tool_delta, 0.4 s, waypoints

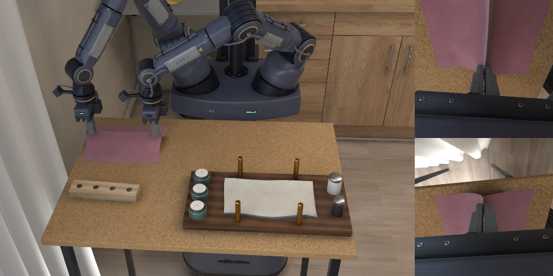R -408 978 1324, 0 100 1, 9 -1 100, 2. L -198 979 1304, 0 100 0, 9 0 100, 2. Base. Camera 1026, -2 61 79, 100 3 0

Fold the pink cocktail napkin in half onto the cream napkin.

R500500456500500500498 L500500456500499500498 B500500500
